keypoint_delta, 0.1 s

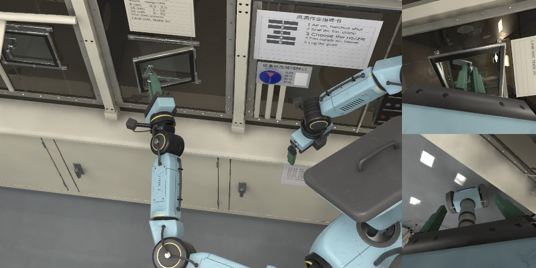R 257 1727 843, 0 100 0, 80 0 60, 110. L -179 1596 999, -22 0 97, 39 -92 9, 10. Camera 2707, -2 89 46, 100 3 0

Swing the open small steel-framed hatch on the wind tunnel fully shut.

R501500500 L482500514527509503534491506
